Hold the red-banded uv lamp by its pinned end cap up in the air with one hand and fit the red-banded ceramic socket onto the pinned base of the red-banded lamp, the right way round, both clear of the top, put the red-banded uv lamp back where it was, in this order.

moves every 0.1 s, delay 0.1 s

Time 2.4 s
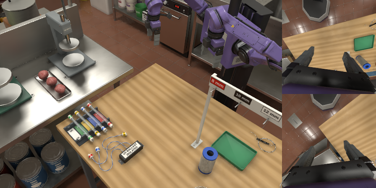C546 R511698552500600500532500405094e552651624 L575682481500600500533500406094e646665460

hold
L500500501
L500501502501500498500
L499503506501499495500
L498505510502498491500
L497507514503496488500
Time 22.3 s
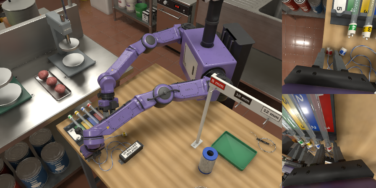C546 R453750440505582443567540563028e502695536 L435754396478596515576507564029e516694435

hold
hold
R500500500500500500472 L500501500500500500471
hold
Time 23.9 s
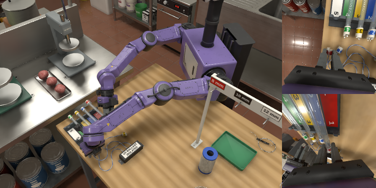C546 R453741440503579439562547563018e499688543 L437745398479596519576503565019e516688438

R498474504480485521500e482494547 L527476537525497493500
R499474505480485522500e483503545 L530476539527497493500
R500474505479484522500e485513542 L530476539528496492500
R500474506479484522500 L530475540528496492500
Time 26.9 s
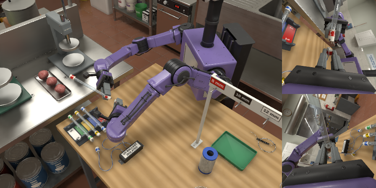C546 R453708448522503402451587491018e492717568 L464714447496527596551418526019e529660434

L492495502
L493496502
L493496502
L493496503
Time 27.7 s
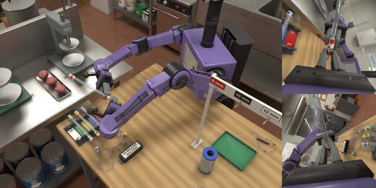C546 R452708448521502402451587491018e492717568 L460712447497529596551418526019e529662432

hold
L498498502
L496497502
L494496503
L492495503
hold
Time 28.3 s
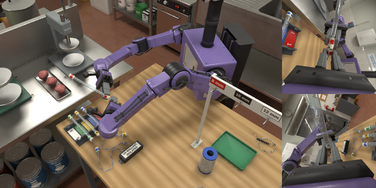C546 R452708449521502402451587492018e492717568 L460712448497529596551418526019e528663432

L494496502501499501500
hold
hold
hold
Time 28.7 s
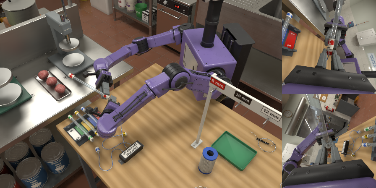C546 R451707449520502402451587492018e492717568 L459711448498529596551418526019e528663432

L496496502
L495495502502499500500
L494495503
L494495502
hold
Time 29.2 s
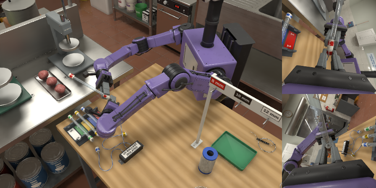C546 R451707449520502402451587492018e492717568 L458711448499528596551417525019e528664431

L495496502
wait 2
L495496502
L495495503
L495495503501498501500
L495495503
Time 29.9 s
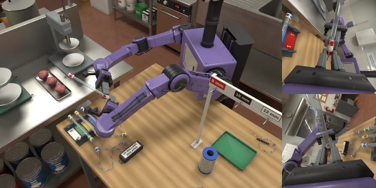C546 R451707449519502402451587492018e492717568 L458711448499528596550417525019e528664431

hold
hold
L494495503502497501500
L494494503
L494494503502496502500
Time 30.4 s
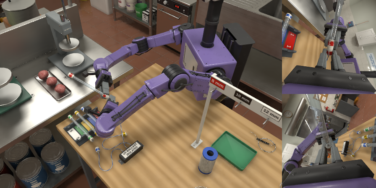C546 R451707449519502402451587492018e492717568 L458711448499528596550417525019e528664431

L494494503
L494494503
hold
hold
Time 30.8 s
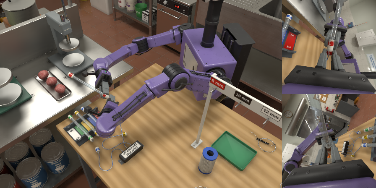C546 R451707449519501402451587492018e492717568 L457711449497528596550418526019e528664432

L494494503
L493494503501497500500
hold
L492494503
L493494503
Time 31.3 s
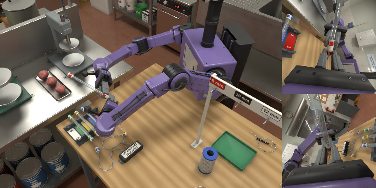C546 R450707449519501402451587491018e492717568 L457710449497529596550417526019e528664432

L493494503
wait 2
L497496502
L500498501502498502500
L503499499
L506500499
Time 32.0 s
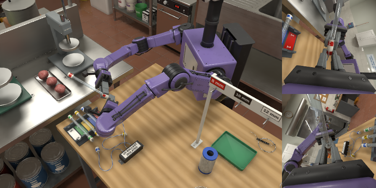C546 R451707449520502402451587491018e492717568 L458711449497528596550417526019e528663432

L507501498
L508502498e502495503
L506502499
hold
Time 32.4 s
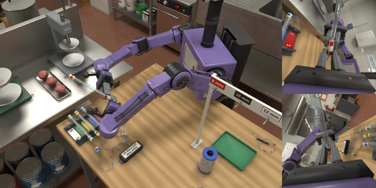C546 R453708448522502402451587491018e492717568 L460711448495527596550417526019e529661432

hold
hold
L502500500500501500516
L501500501
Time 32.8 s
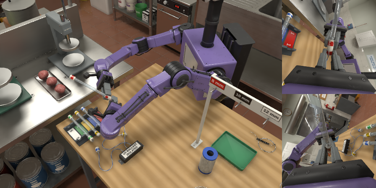C546 R453708448522503403451587491018e492717567 L460712448495527596550418526026e529661433

hold
hold
L500500500
hold
L500499499
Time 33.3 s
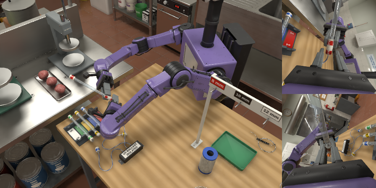C546 R453708448522503402451587491018e492717567 L460712448495527596551418525035e529661432

L500498497
L500497492
L501495487
R498500502503502497500 L499495482498499502500
R494501506509507490500 L493496480492498505500
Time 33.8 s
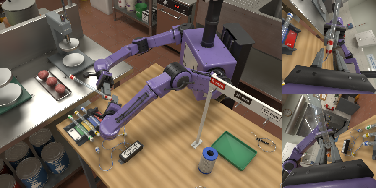C546 R453708448522503402451587491018e492717568 L460710445495527596551418525035e530662430

R490502510515511484500 L487498478487497508500
R487503513518514481500 L482499478483497510500
R487504514519515479500 L480500478482496511500e493502512
R488504513519515479500 L479500477481496511500e492502514
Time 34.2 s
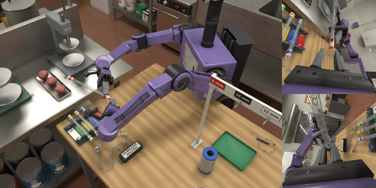C546 R449709452510518402471595514018e490709575 L455710437489542590557429541035e529663431

R488504513520515479500 L479500476481496511500
R489505514520515479500 L479500476480496511500
R489506515520515479500 L478500476480496511500
R489507515519515479500 L478499476480496511500
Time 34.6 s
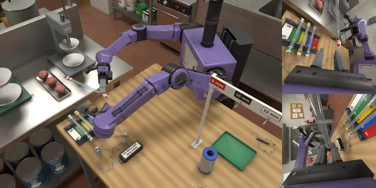C546 R446711456500538408499592538018e490695577 L448710428479559578563447557035e526664435

R489508515519515479500e506461491 L480499477483496511500
R489511515520515479500e507465486 L483500481486497509500
R489513516520516479500 L488500486490498506500
R490514516520515479500 L493499493494499504500
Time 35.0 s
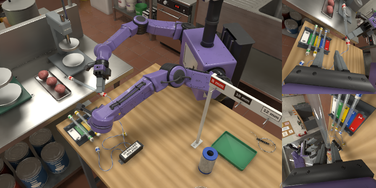C546 R442714460497556417525581553018e492684574 L443710422470568567565464566035e525665437

R491516515520515479500 L498499497497499502500
R493516514520515479500 L500500500
R496517509519514481500
R500519502517513483500 L500500500
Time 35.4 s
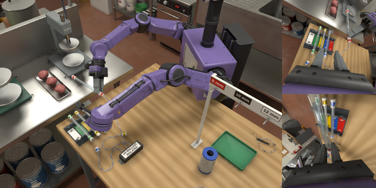C546 R439719465500573432553558562018e494680565 L441710421468570564566468568035e525664438

R508522488513510487500
R517524471
R524526457
R527527451
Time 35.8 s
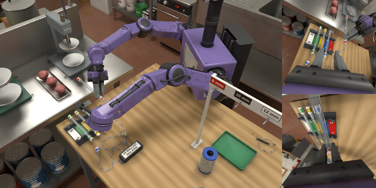C546 R442727460505582443566540563018e497682552 L441710421468570564566468568035e525665438

R526531453
R521534458
R515534467499500500500
R510530475
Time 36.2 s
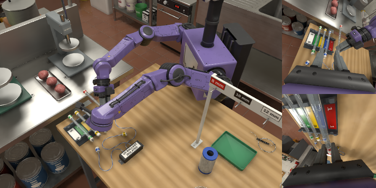C546 R450737445505582443566540563018e500689541 L441710421468570564566468568035e525665438

R506522484
hold
hold
hold
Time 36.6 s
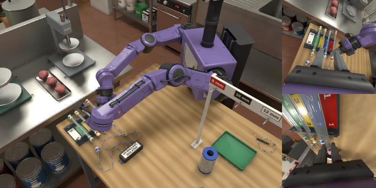C546 R452744440505582443567540563018e502694537 L441710421468570564566468568035e525665438

hold
R501506500
R502512499
R502515499
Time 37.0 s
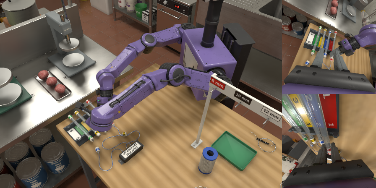C546 R453747440505582443567540563018e502694537 L441710421468570564566468568035e525665438

R501514500
R501511500
R500508500
R500505500
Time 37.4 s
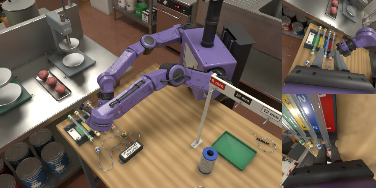C546 R453750440505582443567540563018e501696537 L441710421468570564566468568035e525665438

R500503500500500499510
R500501500501500499509
hold
hold
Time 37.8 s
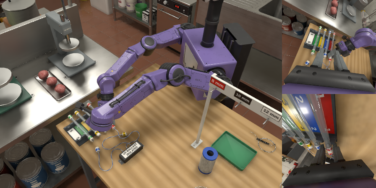C546 R453751439505582443567539563027e502697536 L441710421468570564566468568035e525665438

hold
hold
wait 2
R503491503
R506481508
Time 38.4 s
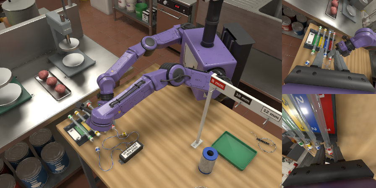C546 R453751440506582443567539563027e502697536 L441710421468570564566468568035e525665438

R508472518
R509471526
R508479522499500500500 Le503498496
R505488513e496483519 Le507494489
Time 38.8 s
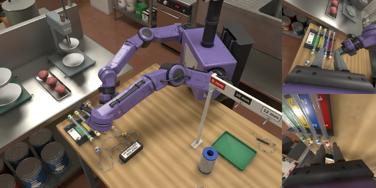C546 R456741447505582443567540563027e497687548 L441710421468570564566468568035e525664437

Le511492483
Le513491480
Le513493479
Le513495478
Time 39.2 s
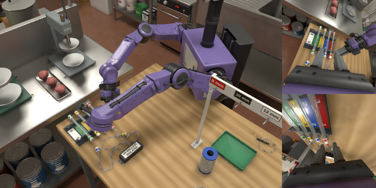C546 R456741447505582443567540563027e497685550 L441710421468570564566468568035e529662431

R501498505 L501501502498500500500e513494482
R503490519 L505507507492500500500e513483500
R506480536 L511515511484501500500
R508473549 L515520516479501500500
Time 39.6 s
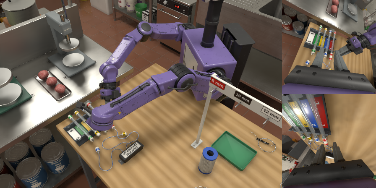C546 R457738451505582443567540563027e496681555 L443712422468574559566472570035e533657430

R509469555 L517521517476501500500
R510469554 L517521515475500501500
R509471551 L517522513475500501500
R508476543 L517524512476500500500
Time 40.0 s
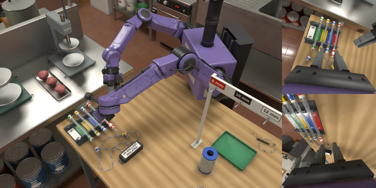C546 R460728469505581442567540562027e496672575 L448719428467587537566493575035e537648446

R506481534 L518525513476501500500
R504489521 L517526513476501500500e511493547
L516525512477501500500e513493536
L511518507484500500500e513492512
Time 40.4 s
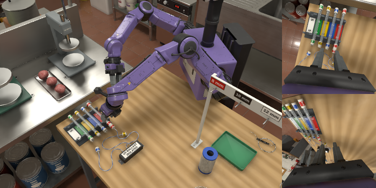C546 R461724478505582442567540563027e498669583 L454728432467594512567514573035e540645462

R501499499501500500500 L506509503e511490489
R500500499 Le510490473
Le509492466
Le509494465
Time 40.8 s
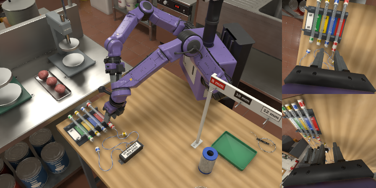C546 R461723478505582443567540563027e498669583 L455730433467594505567519572035e544642457

L501502502498500500497e508496471
L505509506492501500500e505496495
L510518510484501500500e502498524
L513524512479501500500
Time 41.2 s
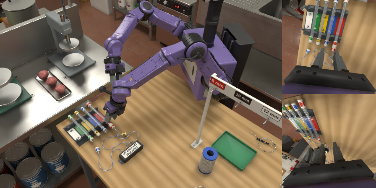C546 R461724478505582443567540563027e498669583 L456733434468595498567524570032e546640453

L512527511478500501500
L508528506484500501500e492510536
L502528500491500500497
L498528495
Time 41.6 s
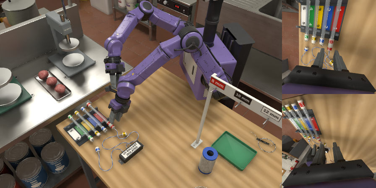C546 R461724479505582443567540563027e498669583 L459742437467592479567538564029e543643466

L494526493
L494522494
L495516496
L497510498
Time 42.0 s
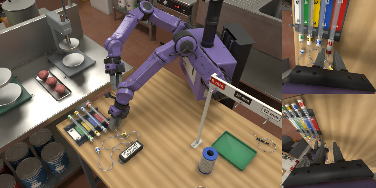C546 R461724478505582443567540563027e498669583 L457750435468592479567538563029e538647465

hold
hold
L500501500
L500501500500500500472
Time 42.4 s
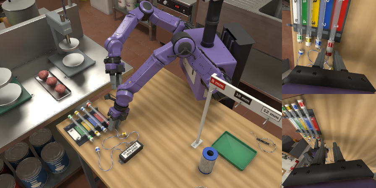C546 R461724478505582443567540563027e498669583 L457751435467592479567538563029e537648465

hold
hold
hold
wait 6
L501495500502501500500
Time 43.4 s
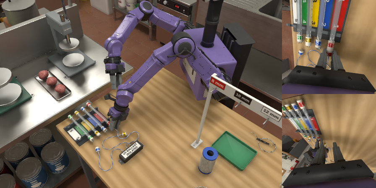C546 R461724478505582443567540563027e498669583 L457751435467592479567538563019e537648465

L501490500505501500500
L501489500510501496500
R501499500 L501492500513501491500
L501495500516501486500
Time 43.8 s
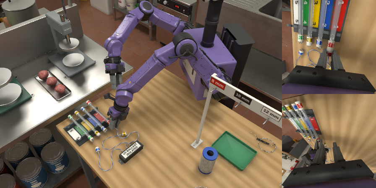C546 R461723478505582443567540563027e498669583 L457749435471595487569530566019e538646458

L501498500517501484500
L501498500517501484500
L502498500517501484500
L502498500518501485500
